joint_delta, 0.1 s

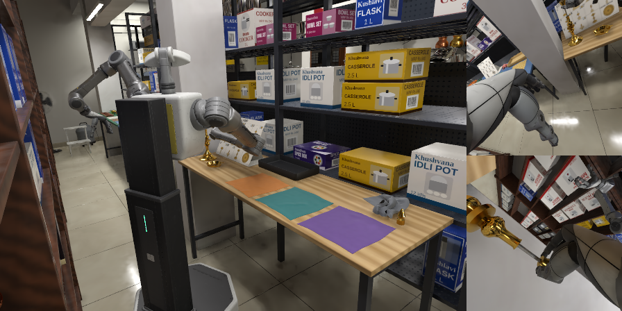R joints 55 10 -63 87 23 0 -63, 640 292 278, 75 64 14, -65 76 3, 10, tips 15 31 134, 17 67 135, 7 49 68, -11 46 60. L joints 136 75 94 102 -105 -84 -147, 100 652 269, 0 0 -100, -100 0 0, 104, tips 9 10 133, 25 -112 135, 7 -113 135, -11 -113 131. Torso joints 730. Base. Camera -915 -985 597, 79 54 -28, 55 -83 -6

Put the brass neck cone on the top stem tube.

R538524482527537445553490t496513497i502488496m500500500r500499501 L500500499500500500500500 B500500500
